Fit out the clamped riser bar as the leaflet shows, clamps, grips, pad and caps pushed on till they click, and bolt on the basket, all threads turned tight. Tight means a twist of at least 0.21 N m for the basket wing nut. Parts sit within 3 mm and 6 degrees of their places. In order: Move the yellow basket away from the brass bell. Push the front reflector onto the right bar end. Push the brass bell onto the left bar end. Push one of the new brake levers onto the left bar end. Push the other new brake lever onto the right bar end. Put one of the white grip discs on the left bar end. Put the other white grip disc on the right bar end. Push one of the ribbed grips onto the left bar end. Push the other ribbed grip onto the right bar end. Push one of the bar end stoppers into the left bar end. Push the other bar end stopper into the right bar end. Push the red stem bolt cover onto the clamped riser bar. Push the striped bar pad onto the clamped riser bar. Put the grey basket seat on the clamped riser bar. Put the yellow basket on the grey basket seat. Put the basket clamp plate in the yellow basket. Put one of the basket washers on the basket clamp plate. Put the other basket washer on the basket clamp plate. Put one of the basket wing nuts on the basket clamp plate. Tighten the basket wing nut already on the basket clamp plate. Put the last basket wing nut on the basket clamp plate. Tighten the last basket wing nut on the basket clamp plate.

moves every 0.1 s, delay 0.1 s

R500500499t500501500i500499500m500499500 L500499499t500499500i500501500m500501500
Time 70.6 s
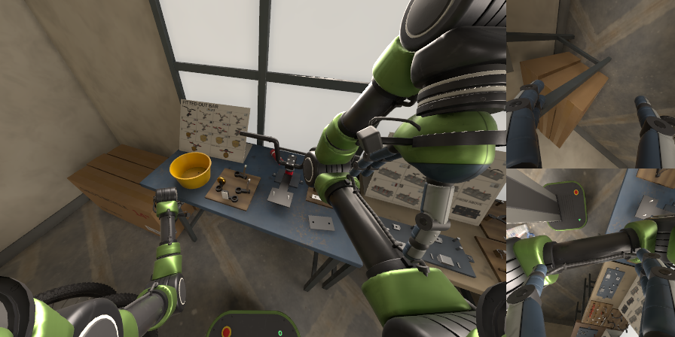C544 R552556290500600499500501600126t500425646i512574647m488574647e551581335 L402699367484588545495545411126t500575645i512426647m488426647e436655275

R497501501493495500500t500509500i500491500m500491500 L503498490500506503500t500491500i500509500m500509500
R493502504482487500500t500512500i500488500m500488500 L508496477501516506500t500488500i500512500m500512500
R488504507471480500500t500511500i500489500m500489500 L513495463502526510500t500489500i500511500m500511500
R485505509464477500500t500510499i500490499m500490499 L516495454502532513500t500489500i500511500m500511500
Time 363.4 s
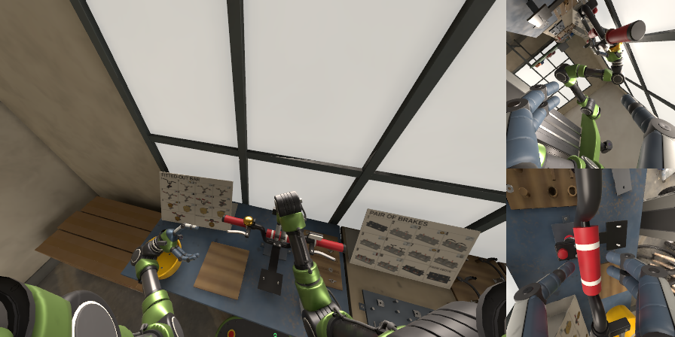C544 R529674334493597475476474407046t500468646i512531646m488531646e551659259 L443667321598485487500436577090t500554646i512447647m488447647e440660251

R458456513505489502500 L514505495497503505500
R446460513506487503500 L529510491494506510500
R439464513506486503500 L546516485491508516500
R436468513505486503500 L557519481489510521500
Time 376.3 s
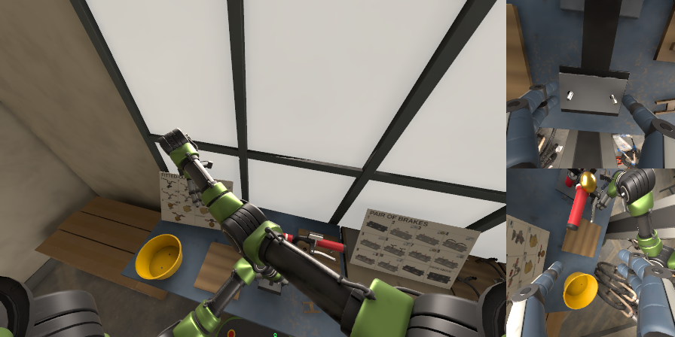C544 R450636352525586455514451414093t500445649i512555650m488554650e496605303 L520714299499600500597501475093t500556645i512446647m488446647e444661241

Ri500514497m500515497
Lt500498500
hold
L500498499
L500491499
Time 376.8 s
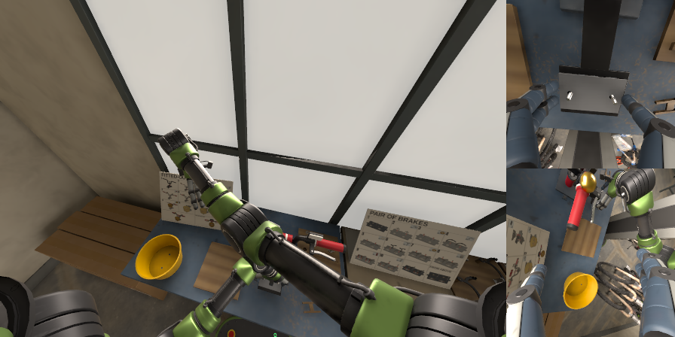C544 R450636352525586455514451414126t500425645i512574647m488574647e496605303 L520714299499600499597501475092t500555646i512446647m488446647e444661241

L501483499
L501476499
L501474499t500501500
L501480499
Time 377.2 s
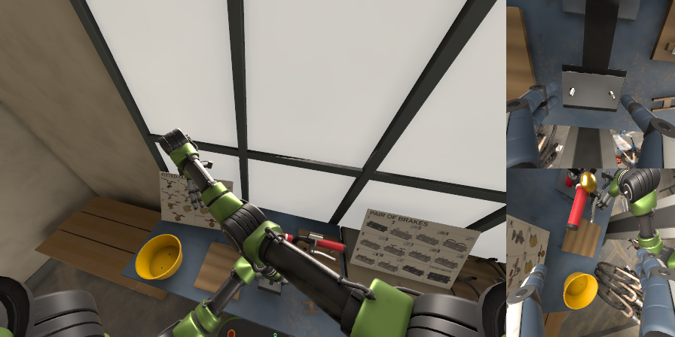C544 R450636352525586455514451414126t500425645i512574647m488574647e496605303 L520710299499600500597501475091t500553646i512446647m488446647e444661241

hold
hold
hold
hold
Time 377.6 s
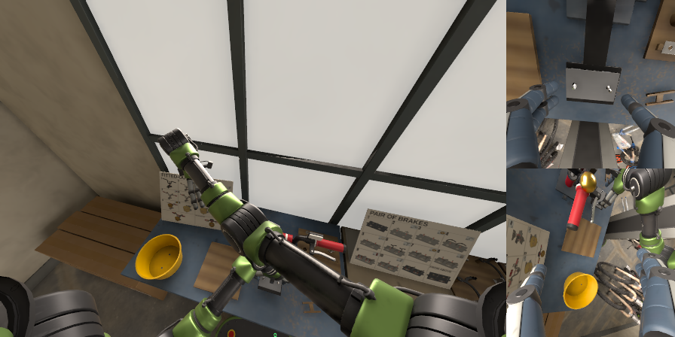C544 R450636352525586455514451414126t500425645i512574647m488574647e496605303 L520705299499600500597501475091t500554646i512446647m488446647e444661242

Rt500504500i500496500m500496500 L485497500497498500500t500497500i500504500m500503500
Rt500512500i500488500m500488500 L467496500493496500500t500489500i500511500m500511500
R505502498500499502500t500512500 L447497499489492499500t500489500i500512500m500511500
R508505496501497503500t500511499i500490499m500490499 L435499498486489498500t500489500i500512500m500511500
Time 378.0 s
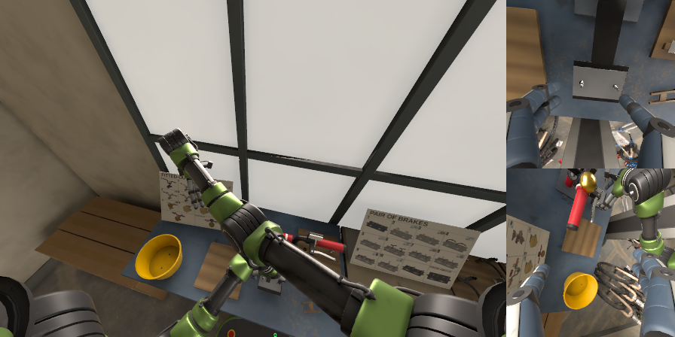C544 R450636352525586455514451414117t500432646i512566647m488566647e496605303 L514705299499600496597500477080t500548646i512452647m488451647e443661241

R512508495501496505500t500511499i500490499m500490499 L429502497485485497500t500489500i500512500m500511500
R514509494502496505500t500512500i500489500m500489500 L428502497486481496500t500488500i500512500m500512500
R515509495502496506500t500513500i500488500m500488500 L429503498487479495500t500488500i500512500m500512500
R515509494502496505500t500513497i500488498m500487499 L431502499489477495500t500488500i500512500m500512500
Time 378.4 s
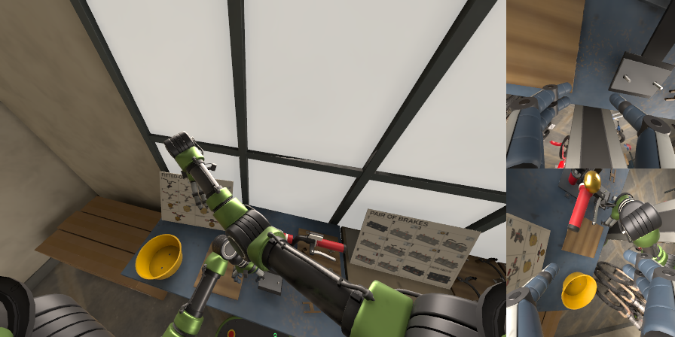C544 R453638351523587457520453414090t500446645i512553647m488554647e499611302 L493705298505598481600494493053t500535646i512466647m488465647e441660232

R515509494502496505500t500512492i500488494m500488494 L434502500491475495500t500495499i500504499m500504499
R516509494503496505500t500513486i500487488m500488489 L436501501494474495500t500484495i500513497m500513497
R516509493503497506500t500512487i500487486m500487486 L438500501496473496500t500497499i500502499m500503499
R517508492503497506500t500512491i500489489m500489489 L438499501498473496500t500487496i500510498m500511498
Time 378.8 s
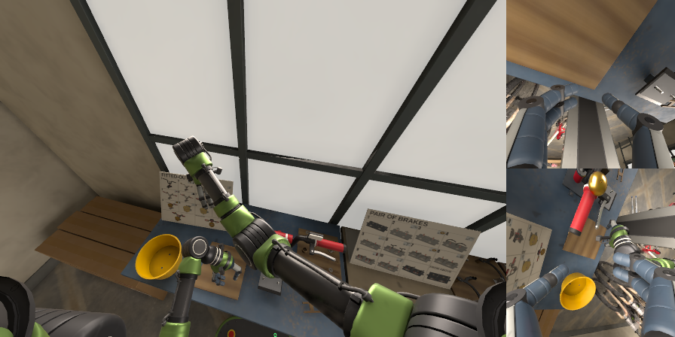C544 R457641350519590460526456414057t500463635i512536638m488537639e503619300 L473706299517595475597487519028t500522644i512477645m488476645e445659224

R517508491503497506500t500511496i500490495m500489494 L439498500500472497500t500505502i500497501m500499501
R518508491503497506500t500510499i500490499m500490498 L439498500501472497500
R519508491503497506500t500505500i500495500m500495500 L439498500503471498500
R520508490503498505500t500505500i500495500m500495500 L439498500504471498500i500498501m500498501
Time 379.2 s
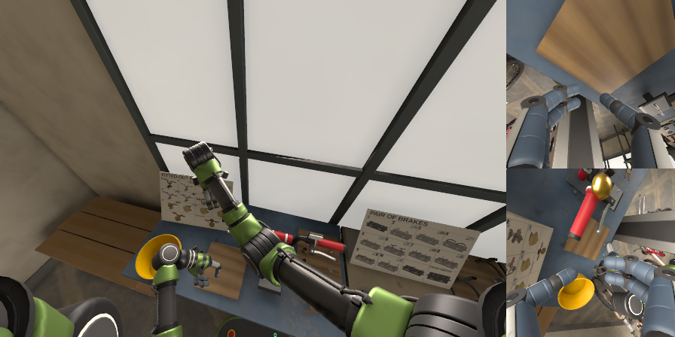C544 R462644348515592464531461413031t500476629i512524631m488524631e508627297 L455705300529594481587483547029t500523645i512477646m488478646e453658221

R520507490504498505500t500502499i500498499m500498499 L438497499506469499500
R521507489504498505500t500509495i500493497m500493497 L437497498508468500500
R521507488504498506500t500503499i500498499m500498499 L436496496510467501500
R522507487504499506500t500508497i500494498m500494498 L435496494513465503500
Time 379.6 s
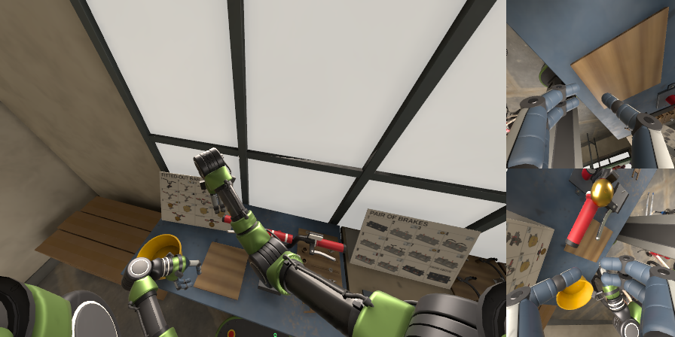C544 R467646346510594468535467413021t500482627i512519629m488519629e514634293 L436704300535594497567477570032t500525645i512476647m488476647e462658224

R523507487504499506500t500499502i500500501m500500501 L434495492515463504500
R524508486504500505500t500497503i500501502m500501502 L432494490517461506500
R524508486504500505500t500495503i500502502m500502502 L430493488518460507500
R525508485504500505500 L430492487519459508500
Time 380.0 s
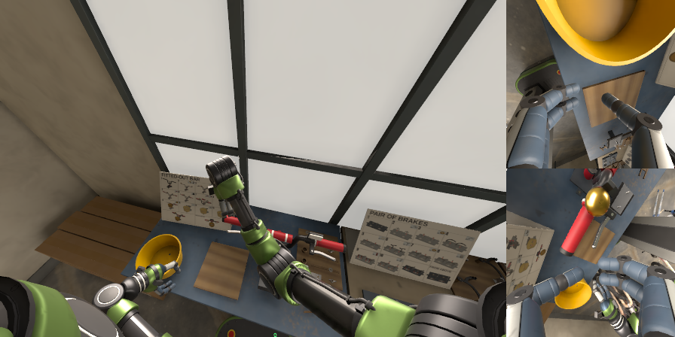C544 R474649342504596472538473411019t500482629i512518630m488518630e520641288 L416703299529593524537466586032t500525645i512476647m488476647e470657230

R526507485504500505500 L435492486519461508500
R527507484504500506500 L443493486517465508500
R527507484505501506500 L460495488512475507500
R528508483505501505500 L477497492
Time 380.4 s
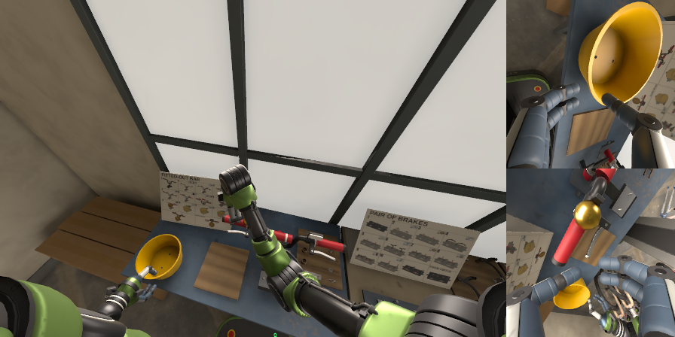C544 R481651338499597477539479410022t500480630i512519631m488519631e527647282 L396701296508587549506450587032t500525645i512476647m488476647e475656238

R528508482505502505500
R529509482505502505500
R530509481505502505500
R530509481505502504500
